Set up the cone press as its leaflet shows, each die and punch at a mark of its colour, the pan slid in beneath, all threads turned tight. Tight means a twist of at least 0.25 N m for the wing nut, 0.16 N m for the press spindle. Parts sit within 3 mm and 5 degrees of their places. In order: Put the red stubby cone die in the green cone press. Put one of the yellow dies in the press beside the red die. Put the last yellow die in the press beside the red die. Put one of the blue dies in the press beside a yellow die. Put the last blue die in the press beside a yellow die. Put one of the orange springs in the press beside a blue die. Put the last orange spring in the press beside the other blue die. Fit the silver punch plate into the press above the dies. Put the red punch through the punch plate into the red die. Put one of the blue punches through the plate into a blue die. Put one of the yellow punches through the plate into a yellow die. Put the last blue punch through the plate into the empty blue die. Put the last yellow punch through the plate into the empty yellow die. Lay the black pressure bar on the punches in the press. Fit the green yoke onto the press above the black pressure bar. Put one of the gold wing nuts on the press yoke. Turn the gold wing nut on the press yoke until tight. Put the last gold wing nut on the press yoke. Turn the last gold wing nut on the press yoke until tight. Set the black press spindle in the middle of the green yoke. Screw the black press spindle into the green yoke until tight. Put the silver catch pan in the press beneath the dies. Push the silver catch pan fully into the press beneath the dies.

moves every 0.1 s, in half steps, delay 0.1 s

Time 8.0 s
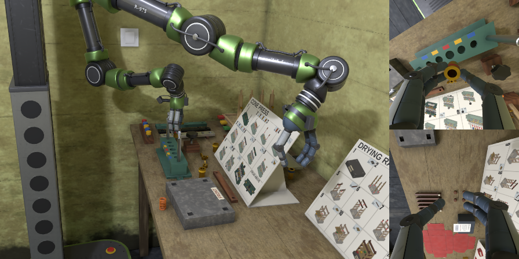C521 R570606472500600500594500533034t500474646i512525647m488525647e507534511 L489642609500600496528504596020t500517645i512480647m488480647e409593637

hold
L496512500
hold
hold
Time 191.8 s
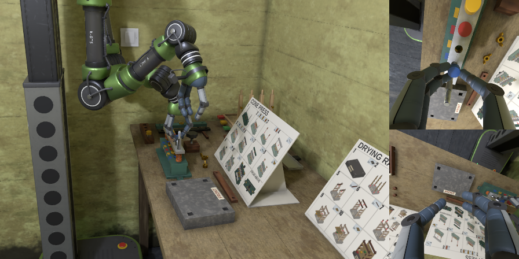C521 R504595524500600500436500577029t500476646i512523646m488523646e425590554 L492640588498600500592502540013t500517644i512485646m488490647e418588644

L498514503
L498514503
L497512501
L497514501
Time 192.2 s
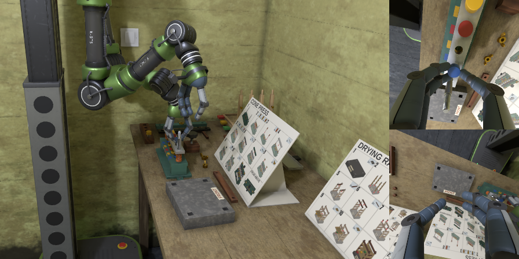C521 R504595524500600500436500577029t500476646i512523646m488523646e425590554 L492642588498600500592502540013t500517644i512485646m488490647e418588644

L497514501
L497514501
L499510502
L499506502
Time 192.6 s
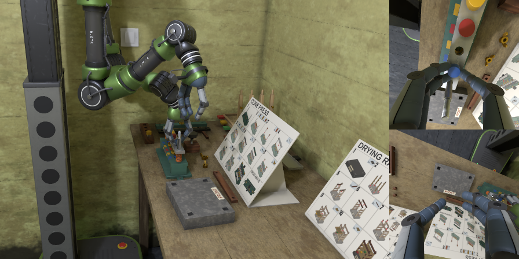C521 R504595524500600500436500577029t500476646i512523646m488523646e425590554 L491644588498600500592502540013t500517644i512485646m488490647e418588644

hold
hold
hold
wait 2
Lt500494498i500507497m500506497
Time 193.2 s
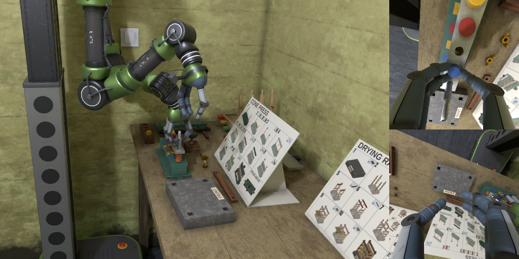C521 R504595524500600500436500577029t500476646i512523646m488523646e425590554 L492645588498600500592502540013t500517644i512485646m488490647e418588644

L496494502t500501500i500501500m500501500
L496470502t500501500i500498500m500498500
L494440506t500502500i500497500m500497500
L482414531t500503500i500496500m500496500
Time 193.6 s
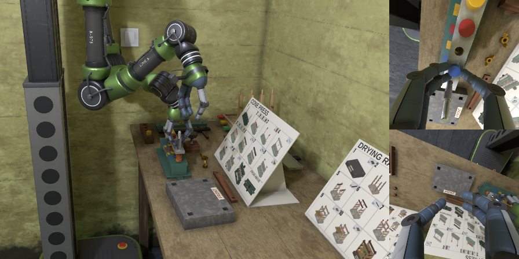C521 R504595524500600500436500577029t500476646i512523646m488523646e425590554 L492643588498600500592502540016t500520645i512483647m488488647e418588644

L466404564t500508500i500492500m500488500
L450412599501500498500t500516501i500485500m500479500
L437426623t500512501i500486500m500482500
L430438638
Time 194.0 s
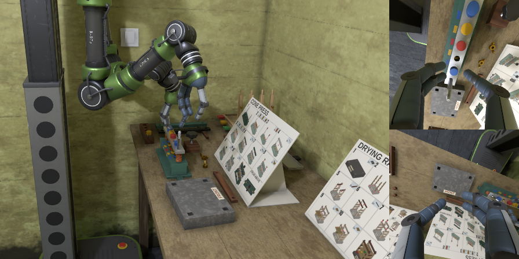C521 R504595524500600500436500577029t500476646i512523646m488523646e425590554 L487629598499600500592501540039t500530645i512474647m488474647e413589650

L427446646
L426448647
L426454647501500498500
L425464649
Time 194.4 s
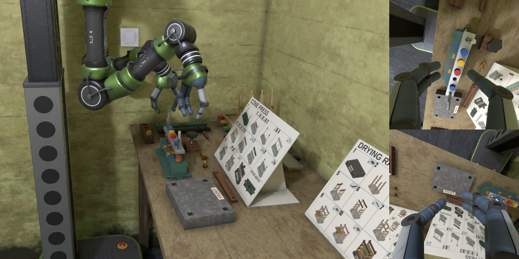C521 R504595524500600500436500577029t500476646i512523646m488523646e425590554 L476621620499600500592501540050t500534646i512467646m488467647e399590664

L425480649
L424508646
L428540637
L438578617501498498500
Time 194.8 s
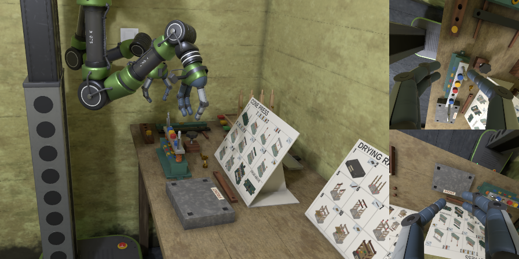C521 R504594524500600500436500577029t500476646i512523646m488523646e425590554 L464620646499600500592501540050t500534646i512467646m488467647e372584675

L451612594
L465636565
L476648541
L486634522
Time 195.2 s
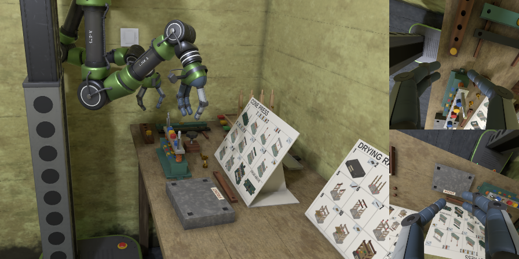C521 R503594524500600500436500577029t500476646i512523646m488523646e425590554 L458636658500600500591500541050t500534646i512467646m488467647e359579671

L493610510
L497570505
hold
hold
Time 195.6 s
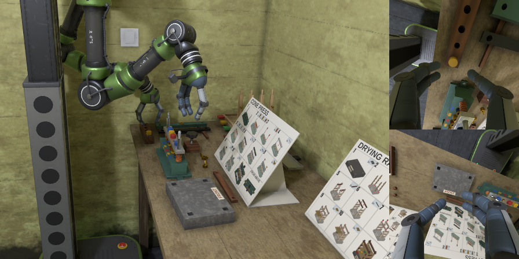C521 R504594524500600500436500577029t500476646i512523646m488523646e425590554 L457653660500600500591500541050t500534646i512467646m488467647e358578669

hold
hold
L498500499
hold
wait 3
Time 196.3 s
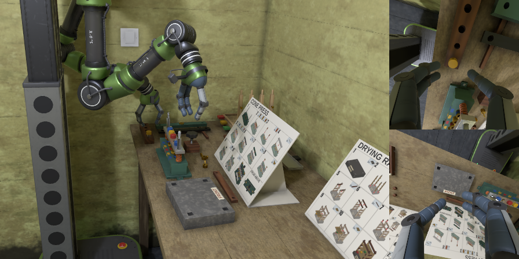C521 R504594524500600500436500577029t500476646i512523646m488523646e425590554 L457653660500600500591500541050t500534646i512467646m488467647e358578669

hold
L501500498
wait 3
L497522501t500496500i500504500m500505500
L497544501t500495500i500505500
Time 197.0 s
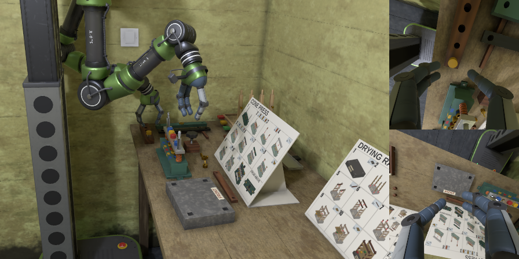C521 R504594524500600500436500577029t500476646i512523646m488523646e425590554 L457653659500600500591500541050t500534646i512467646m488467647e359579669

L497558501t500495500m500505500
L497558501t500495500i500505500m500505500
L498542499t500495500i500505500m500506500
Lt500495500i500505500m500506500
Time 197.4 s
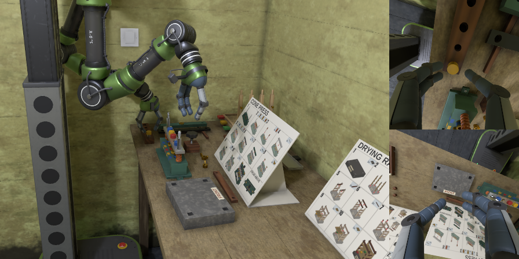C521 R504594524500600500436500577029t500476646i512523646m488523646e425590554 L457662660500600500591500541039t500528646i512472647m488473647e360579669

L500510500t500495500i500505500m500506500
Lt500495500i500505500m500506500
Lt500495500i500505500m500506500
Lt500495500i500505500m500506500
